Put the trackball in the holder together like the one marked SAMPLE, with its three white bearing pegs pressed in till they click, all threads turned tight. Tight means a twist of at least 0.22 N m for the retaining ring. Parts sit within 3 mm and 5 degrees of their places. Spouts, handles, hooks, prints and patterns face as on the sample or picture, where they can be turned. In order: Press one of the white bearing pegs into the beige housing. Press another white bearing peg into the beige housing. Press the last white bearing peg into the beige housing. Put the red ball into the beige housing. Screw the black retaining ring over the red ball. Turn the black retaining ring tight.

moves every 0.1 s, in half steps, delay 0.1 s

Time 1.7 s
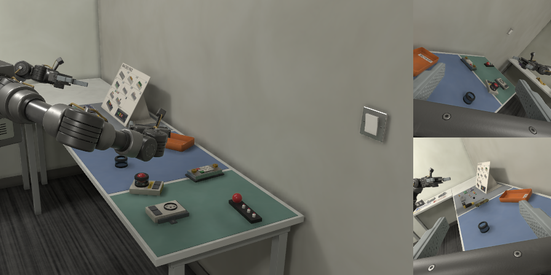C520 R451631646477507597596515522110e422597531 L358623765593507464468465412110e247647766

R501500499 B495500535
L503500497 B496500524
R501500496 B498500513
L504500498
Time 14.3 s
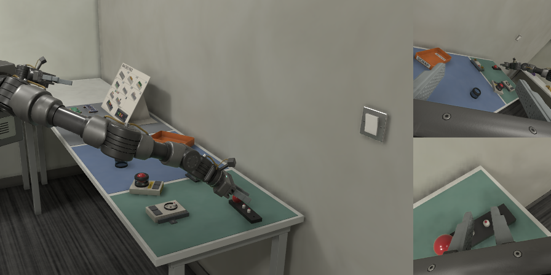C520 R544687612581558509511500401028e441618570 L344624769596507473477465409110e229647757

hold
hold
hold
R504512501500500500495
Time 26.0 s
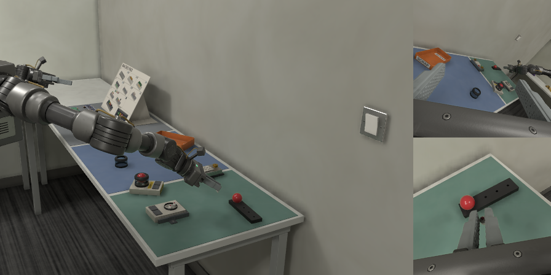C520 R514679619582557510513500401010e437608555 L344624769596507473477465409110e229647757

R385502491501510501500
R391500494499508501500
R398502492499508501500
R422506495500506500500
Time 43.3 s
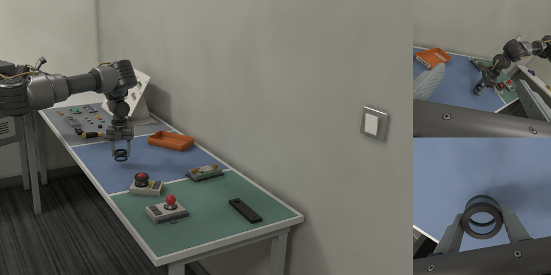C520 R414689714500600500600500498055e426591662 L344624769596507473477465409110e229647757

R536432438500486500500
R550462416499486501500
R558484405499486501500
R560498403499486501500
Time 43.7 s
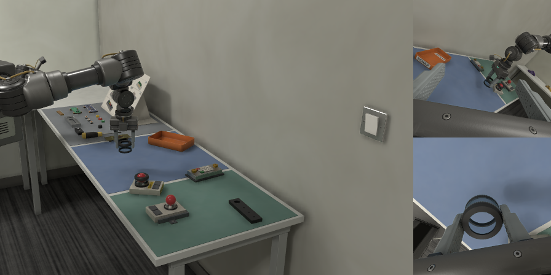C520 R422677700500600500600500508055e434580649 L343624769596507473477465409110e229647757

R560500403500484500500
R557500403500484500500e534490405
R557500403499486499500e528494405
R557498403499486499500e528512396
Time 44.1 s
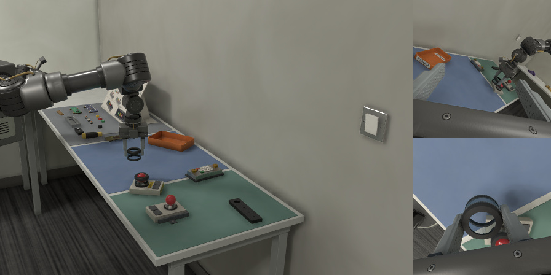C520 R434676680500600501598500519055e443578629 L344624769596507473477465409110e229647757

R558500402500486500500
R560500403500486500500
R560500403500486500500
R558498405499486499500
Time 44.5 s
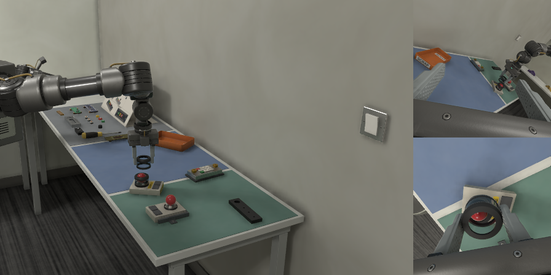C520 R447676660500600501596500529055e448580607 L344624769596507473477465409110e229647757

R557500403499486499500
R557500403499484499500
R560500403500484500500e488506417
R560498403500486500500
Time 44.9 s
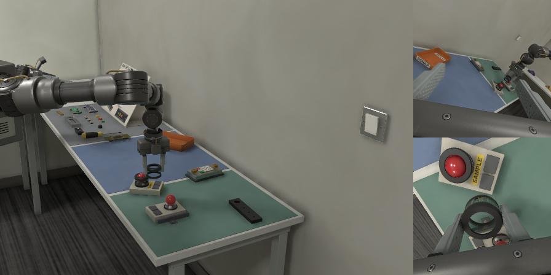C520 R459676640500600501592500540055e447583587 L344624769596507473477465409110e229647757

R560498403500486500500
R557500403499486499500
R553502411499486499500
R537514437499486499500
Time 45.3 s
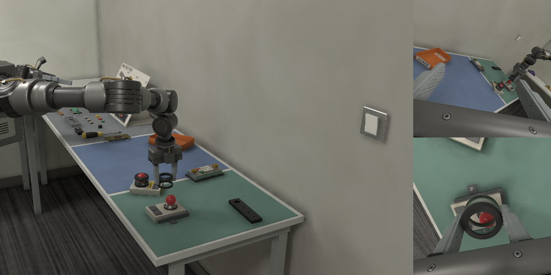C520 R471676620500600501587500549055e444585571 L344624769596507473477465409110e229647757

R521524468499488499500
R508518488
R501506499500498500500
hold
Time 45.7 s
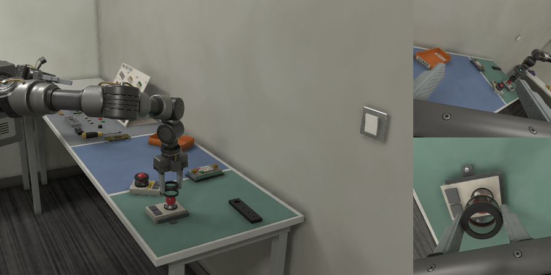C520 R475680613500600500584500554055e442588567 L344624769596507473477465409110e229647757

hold
hold
R501514501500488500500
R500530503500474500500e505518510
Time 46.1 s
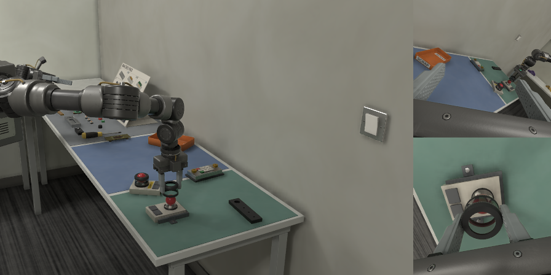C520 R475680614500600500583500555055e442588567 L344624769596507473477465409110e229647757

R499542501500468500500e505526510
R500546500500468500500e505526507
R501540499500470500500e504522504
R500528500500470500500
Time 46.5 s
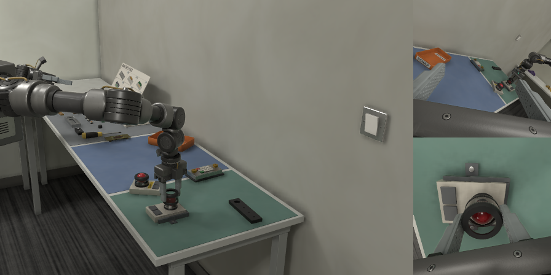C520 R475689614500600500569500572055e443592569 L344624769596507473477465409110e229647757

R500518500500476500500
R500514500
R500508500501512499500
R500502500500538500500
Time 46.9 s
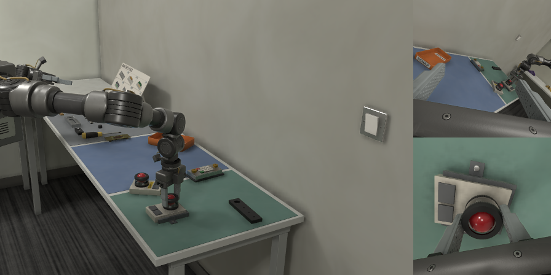C520 R475692614500600500560500580055e444594570 L343624769596507473477465409110e229647757

R500502500500572500500
R500502500500600500500
R500502500500614500500
R500502500500616500500
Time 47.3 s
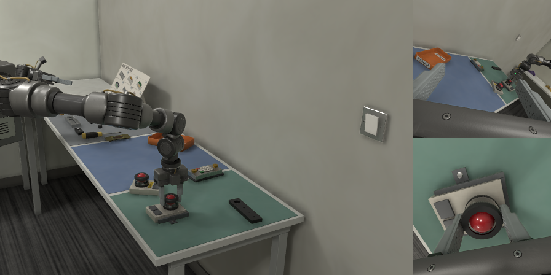C520 R475692614500600500593500538055e444595569 L344624769596507473477465409110e229647757

R500502500500616500500e501500499
R500502500500618500500
R500502500500618500500
R500502500500616500500
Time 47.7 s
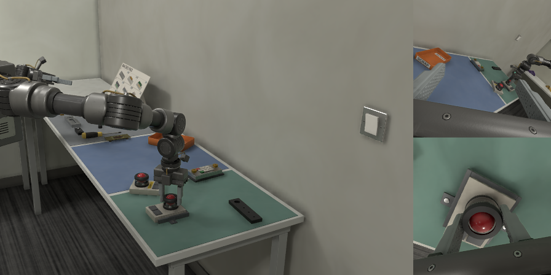C520 R475692614500600500591500458055e444596569 L343624769596507473477465409110e229647757

R501502499500618500500
R501502499500618500500
R501502499500618500500
R501502499500616500500e504498501
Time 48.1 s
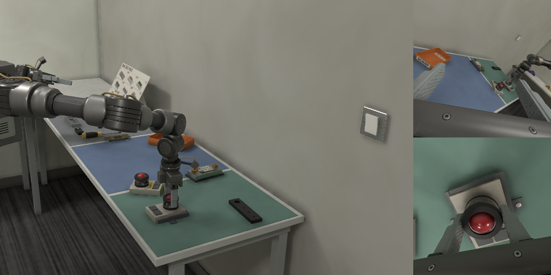C520 R475693614500600500530500405055e443598569 L343624769596507473477465409110e229647757

R501502499500616500500
R501502499500616500500
R500502500500614500500
R500502500500616500500e500500500
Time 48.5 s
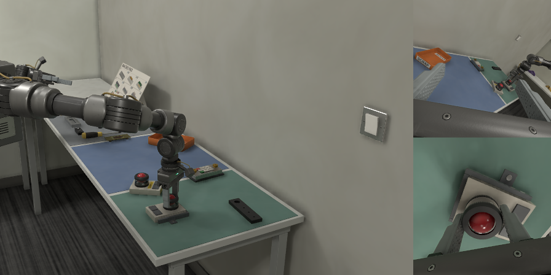C520 R475693614500600500450500413055e443598569 L343624769596507473477465409110e229647757

R500502500500618500500
R500502500500616500500
R500502500500616500500
R500502500500616500500
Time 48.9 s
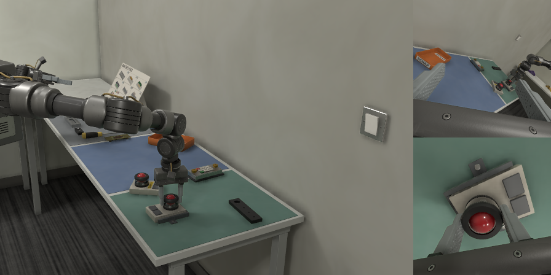C520 R475693614500600500402500478055e443599568 L343624769596507473477465409110e229647757

R500502500500616500500
R500502500500616500500e499498499
R500502500500614500500
R500502500500614500500
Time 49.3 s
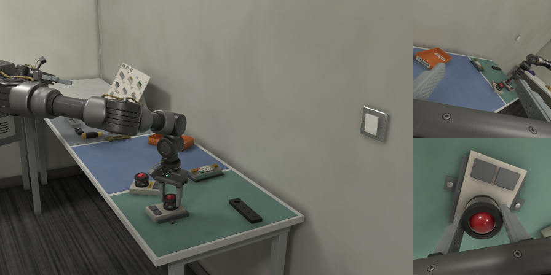C520 R475693614500600500418500557055e443599568 L343623769596507473477465409110e229647757

R500502500500616500500
R500502500500614500500
R500502500500606500500
R500502500500592500511
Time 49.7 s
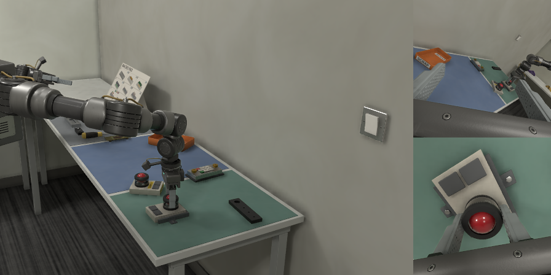C520 R475693614500600500485500599055e443600568 L343624769596507473477465409110e229647757

R500502500500558500500
hold
hold
R500500500500496500500
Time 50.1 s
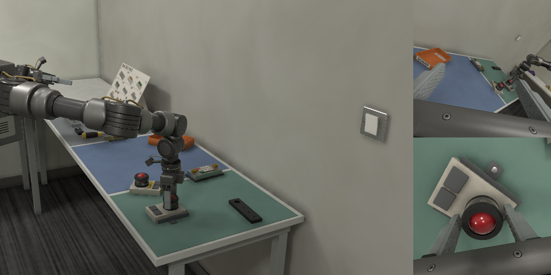C520 R475693614500600500519500598066e443601568 L344624769596507473477465409110e229647757

R500498500500472500500
R500496500500444500500e501490501
R500498500500414500500
R500498500500396500500
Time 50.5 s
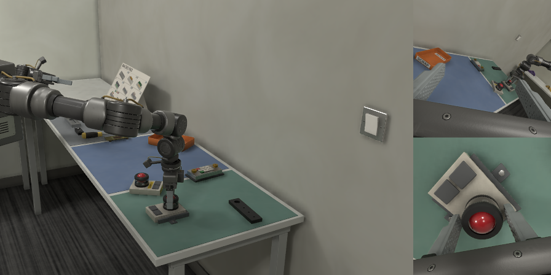C520 R475693614500600500493500600066e443601568 L344624769596507473477465409110e229647757

R500500500500386500500
R500500500500384500500
R500500500500386500500
R500500500500384500500e500492500
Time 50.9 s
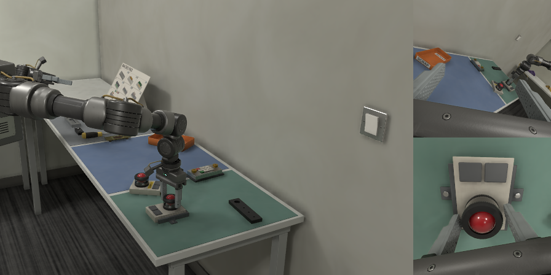C520 R475693614500600500423500564066e443600568 L344624769596507473477465409110e229647757

R500500500500384500500
R500498500500386500500
R499500499500384500500
R500500500500382500500
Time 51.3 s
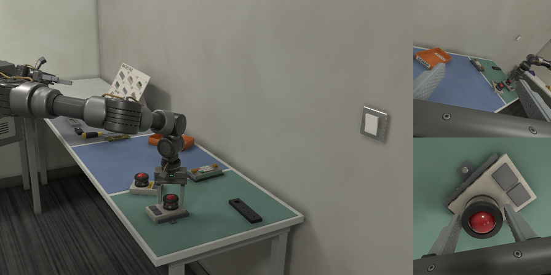C520 R475693614500600500403500476066e443599568 L344624769596507473477465409110e229647757

R500500500500384500500e503492503
R500498500500384500500
R500498500500386500500
R499500499500384500500
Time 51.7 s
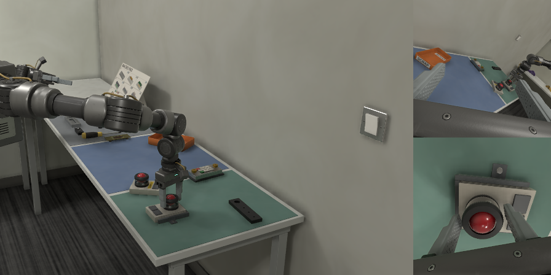C520 R475693614500600500442500418066e443598569 L344624769596507473477465409110e229647758

R500500500500384500500
R500500500500384500500
R500500500500384500500e503490503
R500500500500386500500
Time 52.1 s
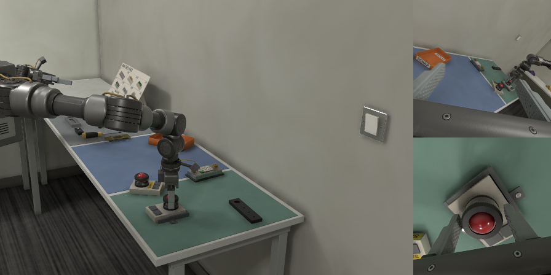C520 R475693614500600500521500402066e443598569 L344624769596507473477465409110e229647758

R500500500500384500500
R499500499500382500500
R500500500500384500500
R500500500500384500500
